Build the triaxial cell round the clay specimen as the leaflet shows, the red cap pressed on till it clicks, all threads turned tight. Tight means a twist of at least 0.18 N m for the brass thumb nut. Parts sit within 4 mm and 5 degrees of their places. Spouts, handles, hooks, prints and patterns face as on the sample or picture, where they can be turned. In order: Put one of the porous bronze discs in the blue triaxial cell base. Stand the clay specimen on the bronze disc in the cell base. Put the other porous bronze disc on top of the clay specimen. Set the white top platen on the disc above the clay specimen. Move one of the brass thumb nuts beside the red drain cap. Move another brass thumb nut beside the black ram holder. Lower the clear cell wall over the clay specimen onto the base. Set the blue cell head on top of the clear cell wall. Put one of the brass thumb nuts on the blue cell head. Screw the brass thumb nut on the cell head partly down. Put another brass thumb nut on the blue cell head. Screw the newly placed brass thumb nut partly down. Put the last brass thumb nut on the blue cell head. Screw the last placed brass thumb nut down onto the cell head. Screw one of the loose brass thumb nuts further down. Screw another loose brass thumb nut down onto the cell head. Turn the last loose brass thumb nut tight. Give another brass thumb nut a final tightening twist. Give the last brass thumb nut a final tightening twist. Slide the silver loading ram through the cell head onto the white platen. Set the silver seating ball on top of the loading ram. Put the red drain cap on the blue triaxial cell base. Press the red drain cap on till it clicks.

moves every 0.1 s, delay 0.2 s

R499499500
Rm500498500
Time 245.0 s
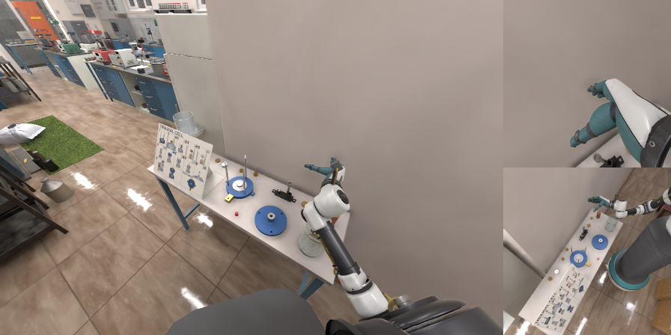C543 R568610375471527592595501530096t515488623i521606624m504606625r487607622l472604602e575630253 E487542

Ri498500500m500481499r500489501l500498501
Ri496500500m500456485r500458494l502476507
Ri495500500m502445462r502436467l506446496
Rm502458456r503449447l507439468
Ri498500500m502482468r502476456l504462454
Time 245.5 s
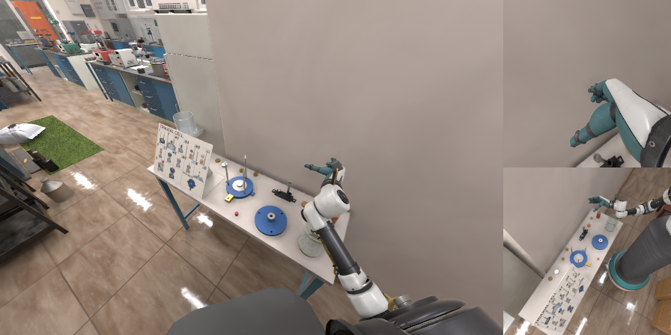C543 R568610375471527592595501530086t515488623i518605624m504573618r487578620l473590608e575630253 E487542

Rl502488463
Rm500499494l500500483
Rt500501500i500499500m500500496r500501495l501500494
R498504500497500499500t500511501i500489501
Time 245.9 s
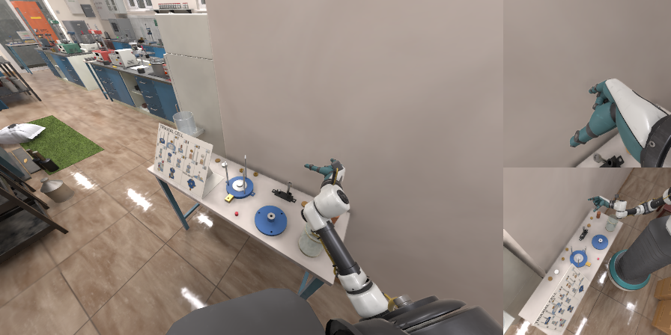C543 R568610375471527592595501530072t515488623i516605624m506544578r490539571l478539563e575630253 E487542

R498512500492500498500t500514501i500488501m500500498
R498521501487501496500t500514499i499485495
R498527501483501495500t500511493i500486488
R498530501481501494500t500513485i500486483
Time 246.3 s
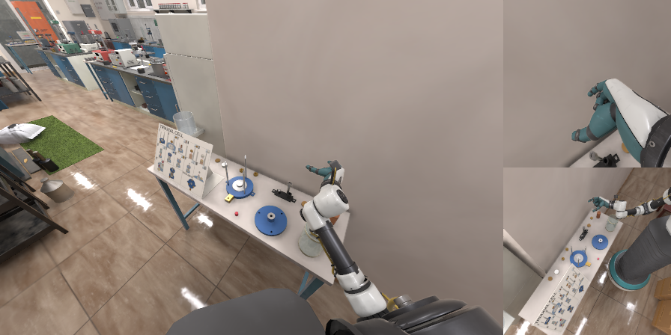C543 R568613375471533590595502530055t515499624i516594625m506544574r490540566l479539559e574631254 E487542

R498530502480501495500t501511484i501493489
R498530502480501495500t500504491i501497494
R498530502480501495500t500501498i500501500
R498530502480501494500t499503500i500498500m500500499r500500499l500500499
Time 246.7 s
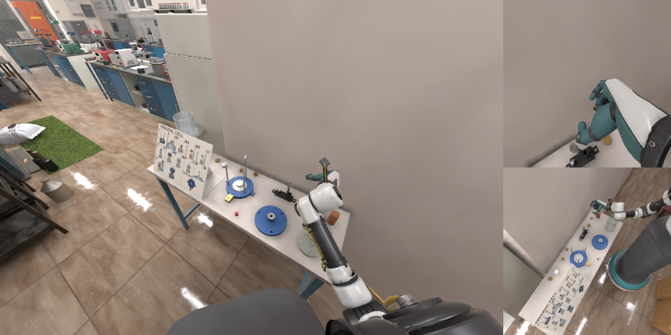C543 R568626375476556579596502528031t516515609i516578609m506544574r490540566l479539559e568632257 E487542

R498530502480501494500t500501500i500501500m501500500r500499500l500501500
R498530502480501494500t500503499i500497499m500500499r500500499
R498530502480501494500t501505499i501495498m500500497r500500497l500501498
R498530502480501495500t501508499i501493498
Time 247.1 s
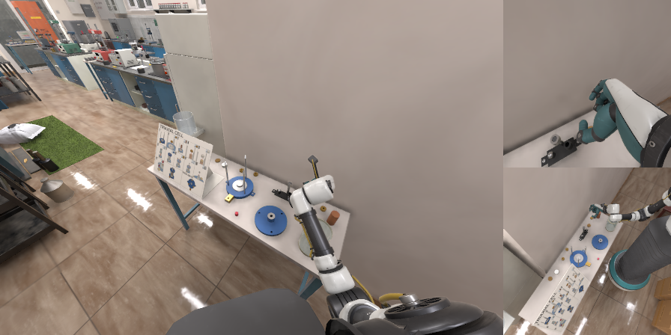C543 R568639375482576562596502526029t516516609i516577608m506544574r490540566l479539559e560633264 E487542

R498530503481501495500t500499499i500502500m500500502r500500501l500499501
R498530503481501495500t500496499m500500503
R498531503480501494500l500500502
R498531502480501494500l500500501
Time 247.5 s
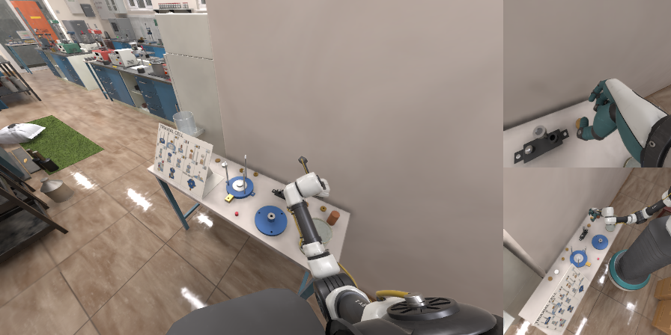C543 R568652376488591540597502525024t516520607i517574607m506544573r490540565l478539558e553632272 E487542

R498531502481501494500
R498530502483501495500
R498528502485501496500l501500500
R499525501488501497500
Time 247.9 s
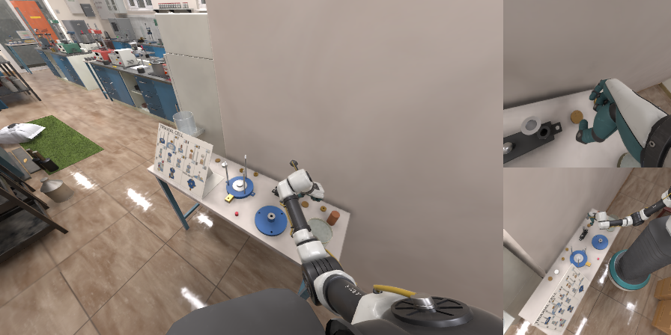C543 R568665376496599516597501523029t516517607i516577608m506544574r490540566l478539560e547629281 E487542

R499521500492500497500
R499515499496500498500
hold
hold
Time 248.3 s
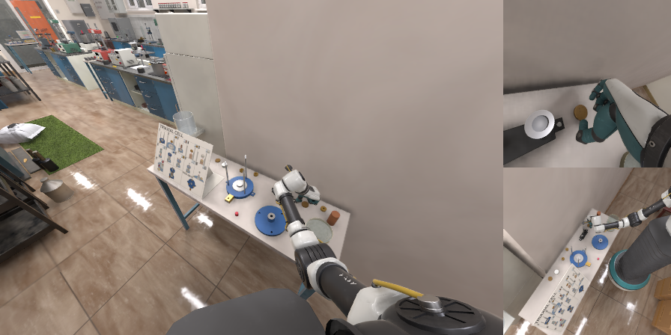C543 R568675376500600501597500522029t516517607i516577608m506544574r490540566l479539560e543625288 E487542

R500498499500500500500
hold
hold
hold
R499498499
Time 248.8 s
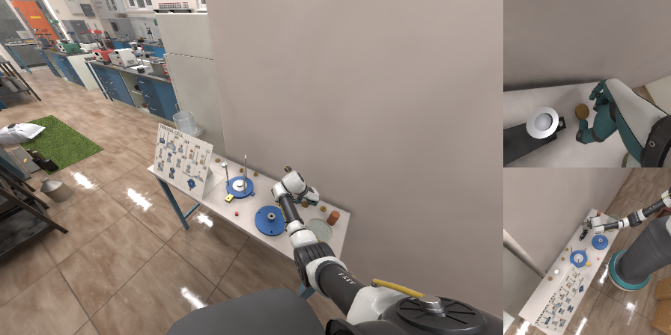C543 R568676376500600500598500522029t516517607i516577608m506544574r490540566l479539560e542624289 E487542

R499497499
R498496498
hold
hold
R500498499
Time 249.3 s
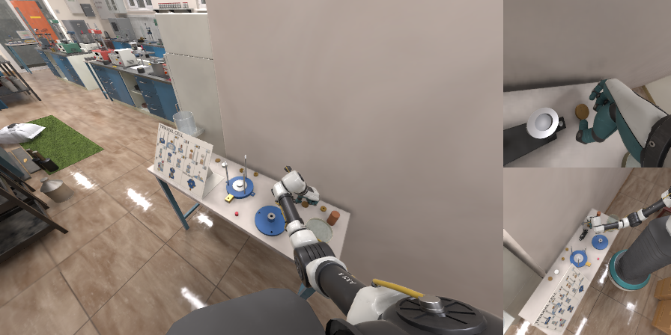C543 R567675376500600500598500522029t516517607i516577608m506544574r490540566l479539560e542624289 E487542

hold
R500499499
R501506499
R503513498
R503516498
R501514498
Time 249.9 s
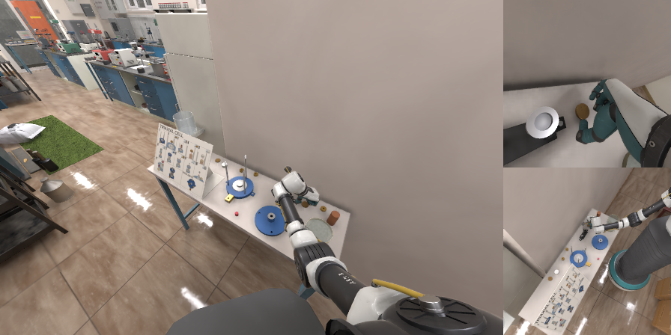C543 R568677376500600500598500522029t516517607i516577608m506544574r490540566l479539560e542624289 E487542

R499508499
hold
R499498499
hold
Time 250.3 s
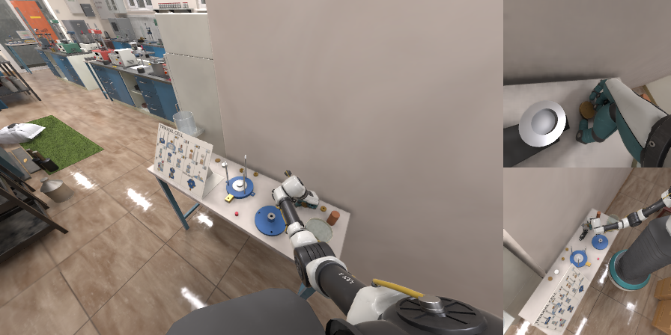C543 R568682375500600500598500522029t516517607i516577608m506544574r490540566l479539560e542624289 E487542

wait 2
R500499499
R500500499
R500501499
R499502499t500505499i500495500
R499501499
Rt501505500
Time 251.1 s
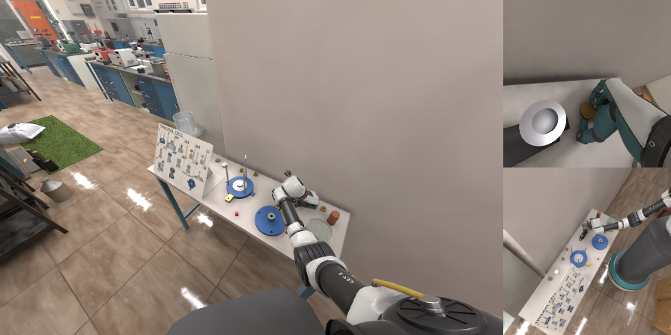C543 R569682376500600500598500522029t516517607i516577607m506544574r490540566l479539560e542624290 E487542

Rt501503500i501496500
Ri501496501
Ri500496501
Rt500497500i500500501
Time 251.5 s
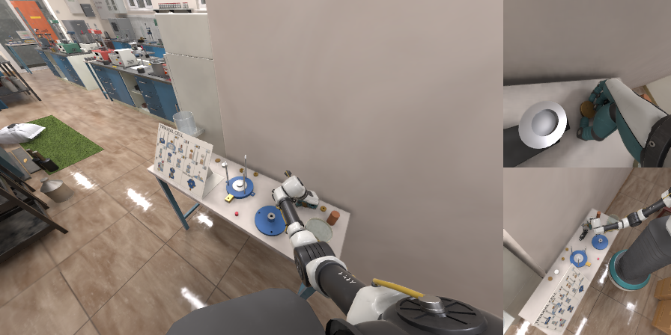C543 R569683376500600500598500522021t517522606i517571607m506544574r490540566l479539560e542624290 E487542

Rt500501499i500497499m500500499r500500499l500500499
Rt500506499i501494498m500500497r500500497l500500497
Rt500509498i501492497l501500497
Rm500500497r500500497
Rt501510498i502490497m500500497r500500497l501501497
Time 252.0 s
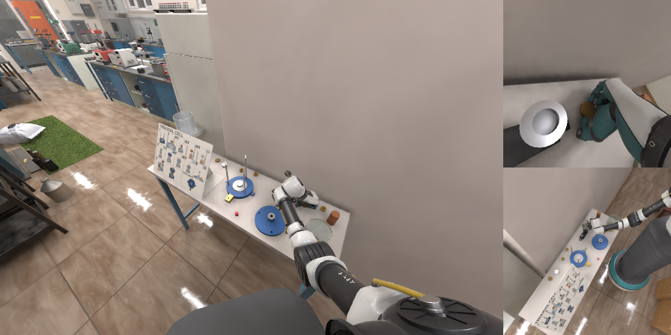C543 R568683376500600500598500522019t517522606i517569607m506544573r490540565l479539559e542624289 E487542

Rm500500497
Rm500500497r500500497
Rm500500497r500500497l500500498
R499496499
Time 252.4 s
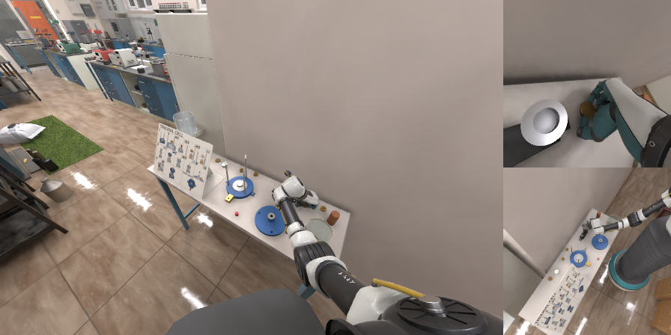C543 R568683376500600500598500522018t517523606i518569607m506544569r490540561l479540555e542624290 E487542

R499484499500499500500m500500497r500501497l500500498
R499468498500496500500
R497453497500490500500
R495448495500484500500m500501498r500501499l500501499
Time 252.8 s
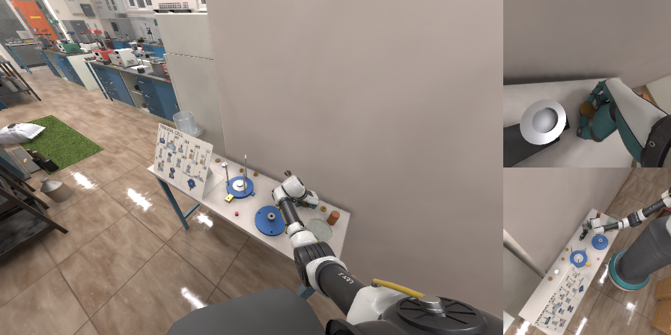C543 R568681375500600500597500522018t517523607i518569608m506544566r490540558l479540553e542624289 E487542

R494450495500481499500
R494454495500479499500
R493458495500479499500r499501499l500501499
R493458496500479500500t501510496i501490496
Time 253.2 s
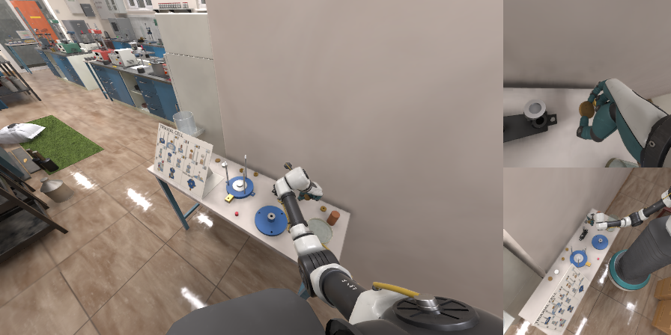C543 R567664374500600500592500539019t517523607i518569608m506545563r490541557l478541552e545627284 E487542

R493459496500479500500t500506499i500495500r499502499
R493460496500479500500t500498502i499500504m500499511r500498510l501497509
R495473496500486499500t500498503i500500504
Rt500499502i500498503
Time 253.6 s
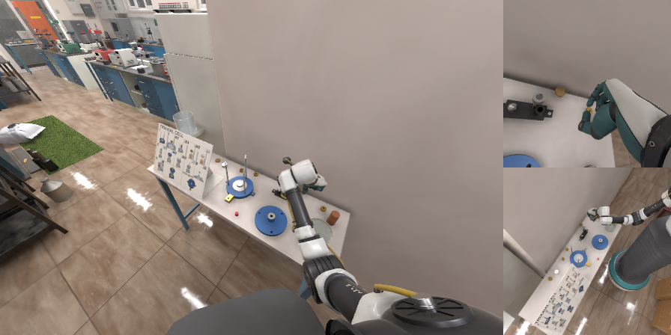C543 R564648373501600501577499563002t518534603i519557604m506545563r490542556l478542551e548628282 E487542

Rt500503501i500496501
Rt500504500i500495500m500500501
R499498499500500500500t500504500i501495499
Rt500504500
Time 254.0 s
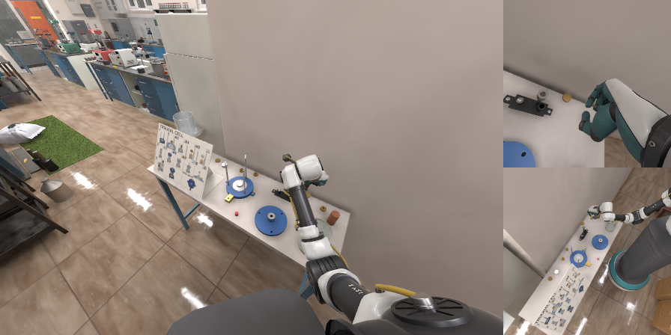C543 R563642372502600501569498572001t518533606i519556608m506544574r490540566l479539560e550628282 E487542

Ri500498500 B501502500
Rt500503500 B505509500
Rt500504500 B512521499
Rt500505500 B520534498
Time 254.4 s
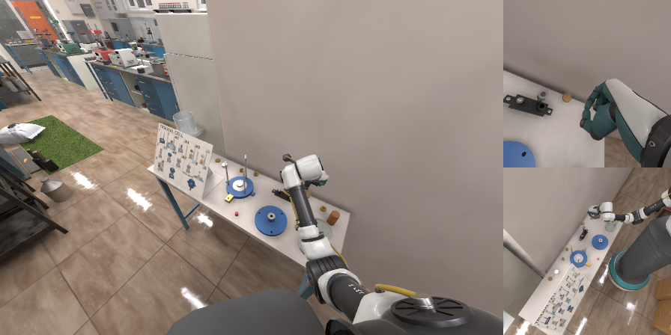C543 R563641372501600501569499572000t518538607i520552608m506544574r490540566l479539560e550628282 E487542

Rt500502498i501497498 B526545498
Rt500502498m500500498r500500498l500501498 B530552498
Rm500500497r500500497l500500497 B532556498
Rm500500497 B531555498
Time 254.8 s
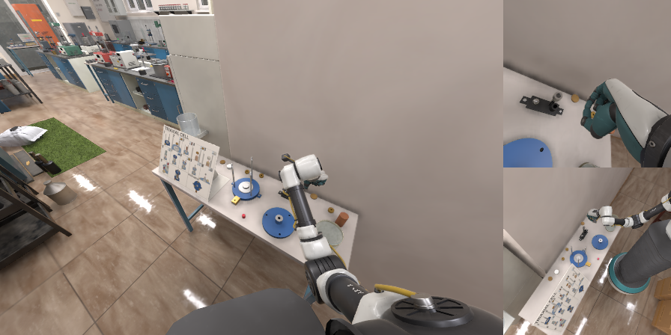C543 R561641372501600501569499572000t518540607i519552608m506544574r490540566l479539560e546628282 E487542

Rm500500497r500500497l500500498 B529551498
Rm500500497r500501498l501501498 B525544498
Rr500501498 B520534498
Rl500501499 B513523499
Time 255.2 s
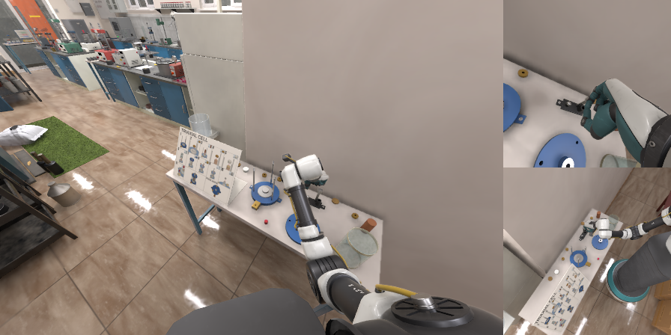C543 R564641372502600500569498572000t517540606i520551608m506544571r490540563l478539557e551628281 E487542

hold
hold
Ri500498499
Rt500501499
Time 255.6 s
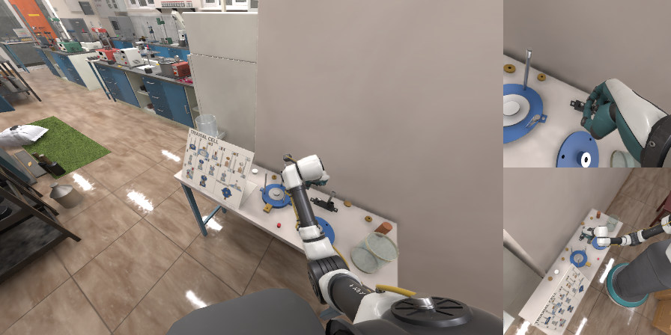C543 R565641372502600500569498572000t517540606i520551608m506544568r490541561l478540555e553628281 E487542

hold
hold
hold
hold
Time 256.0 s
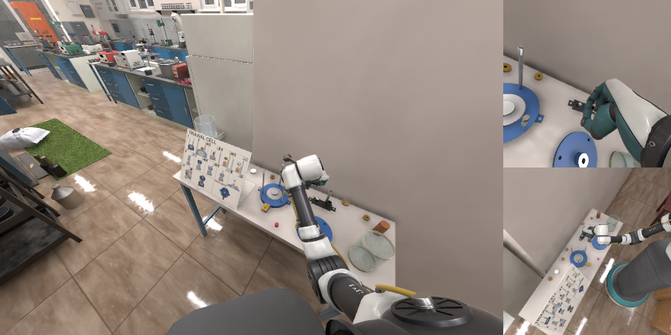C543 R563642372501600501569499572000t517539606i519551608m506544568r490541561l478540555e549628282 E487542

hold
hold
hold
R509500499502505500500
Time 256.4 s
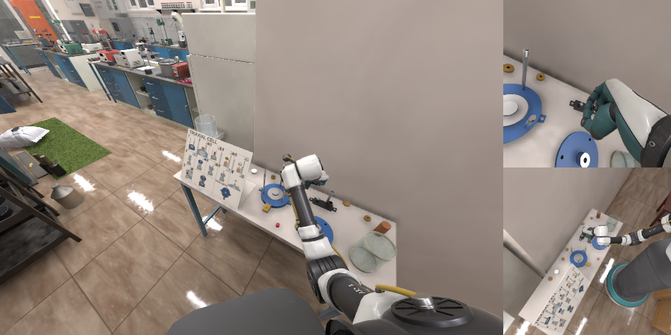C543 R563641372502600501569499572000t517539606i519551607m506544568r490541561l478540555e550628282 E487542

R519502500505511501500t500496501i499505501m500500501r500500501l501499501
R530505500507516502500t499486502i498517501m500499503r500500502l500500502
R533506501509518503500t498480501i497525500m500499504r500498503l500500503
R535506501509519502500t498483500r500499503l500500502
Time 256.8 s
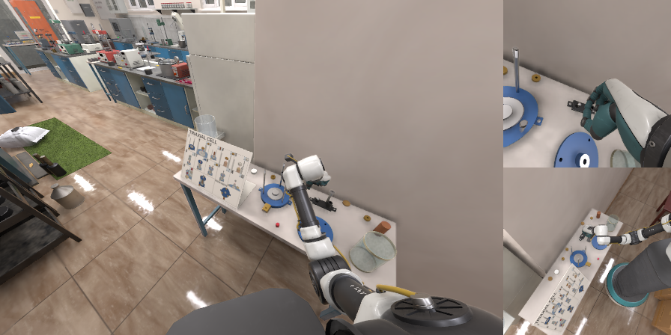C543 R567642372501600503573497568000t517539606i519552608m506544569r490541561l478540555e553628281 E487542

R535506500509519502500t499489500m500501503r500500502l500500502
R534505500509519502500t500496499r500500502
R534506500509520502500r500501502l500500501
R533506500509520502500l501499501
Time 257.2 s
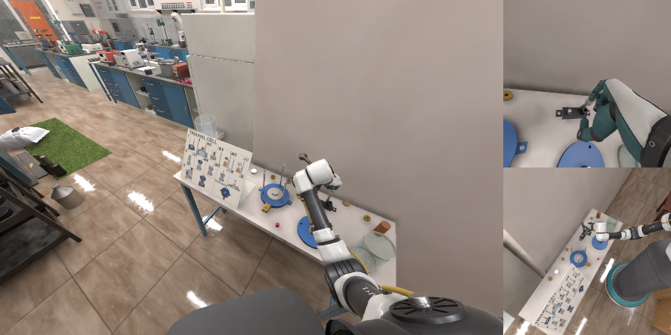C543 R580645374500599514588493548026t515519607i516576608m506543573r490540564l478540558e562627279 E487542

R533506501509519502500
R534505501509519502500
R534506501509519503500
R533506500509520503500
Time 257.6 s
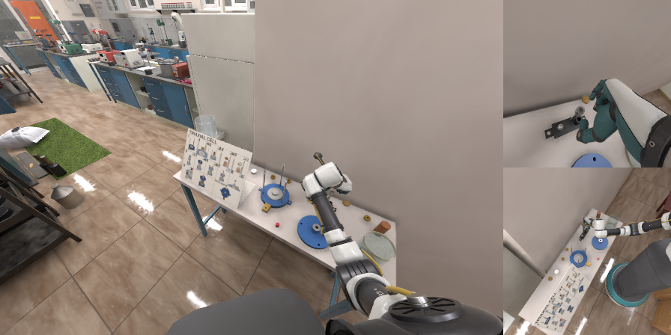C543 R593648375502597526597492523028t516518606i516577608m506544574r490540566l479539560e569625278 E487542

R533506501509520502500
R534508501509520502500
R533512501509519502500
R530525500508517502500
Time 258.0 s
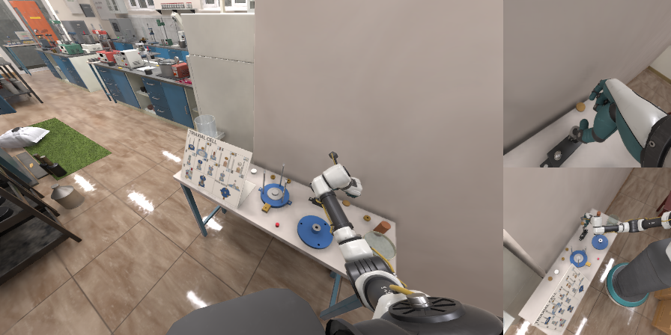C543 R606651376506593536600495496028t516518606i516577608m506544574r490540566l479539560e574623280 E487542

R525537500506514501500
R514544500503508501500
R505542499
R499534499
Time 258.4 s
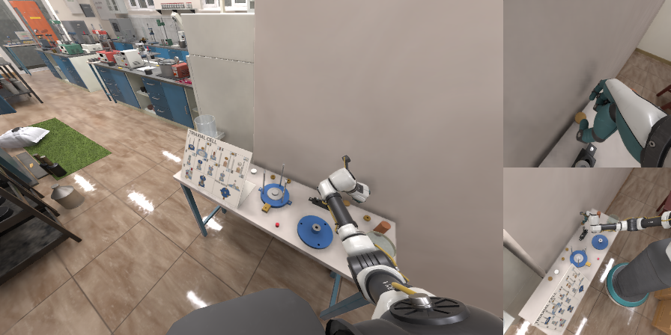C543 R619660377513589543596499473028t516518606i516577608m506544574r490540566l479539560e575620283 E487542

R498526498
R498515499
hold
hold
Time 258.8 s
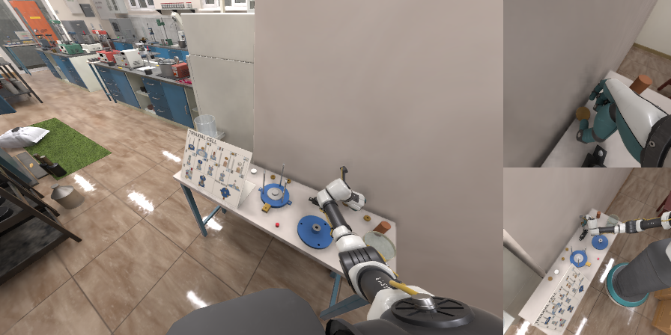C543 R620675377513589544596500470028t516518606i516577608m506544574r490540566l479539560e570621285 E487542

hold
R500499499
R501500501
R502502502501500500500
R502502502
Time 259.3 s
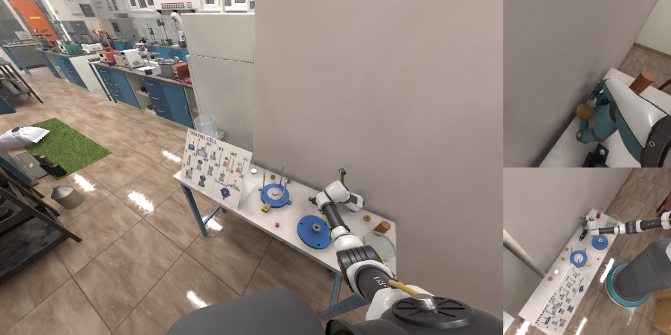C543 R620676377513589544596500471028t516518606i516577608m506544574r490540566l479539560e569621286 E487542

R502503502
R502502502
R501503501
R500504499
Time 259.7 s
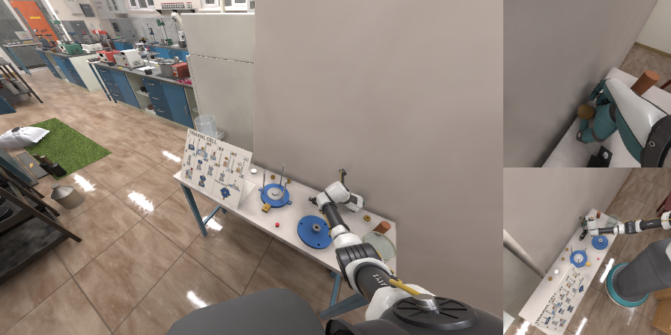C543 R621678378513589544596500471028t516518606i516577608m506544574r490540566l479539560e569620287 E487542

R499505499
R499505499
R499504499
hold
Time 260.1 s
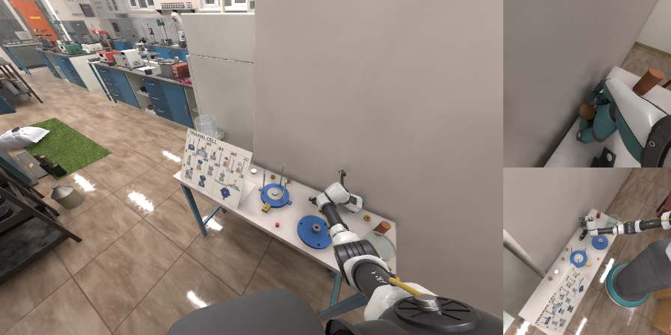C543 R622680378513589544596500471028t516518606i516577608m506544574r490540566l479539560e568620289 E487542

hold
R499498499
hold
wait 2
R499499499
